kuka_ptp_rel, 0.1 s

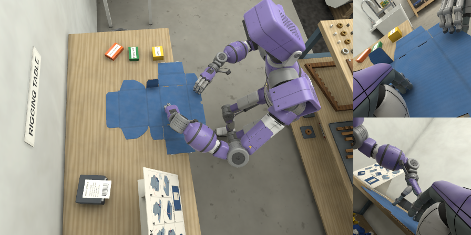R joints -3 30 -9 127 102 -23 -81, 357 -64 868, 52 57 -64, 44 47 77, 41, tips 15 19 124, 21 75 125, 4 75 125, -12 76 122. L joints 72 32 -43 89 78 -77 -44, 523 84 875, 1 -2 -100, -17 99 -2, 95, tips 15 10 124, 21 -101 125, 4 -101 124, -12 -102 122. Torso joints 425. Base. Camera 647 597 2108, -10 -38 -92, -99 12 6

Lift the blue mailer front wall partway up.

R: PTP_REL {A1 1.89, A2 2.05, A3 -1.59, A4 0.76, A5 -4.21, A6 1.72, A7 5.97}
L: GRIP(92.8)
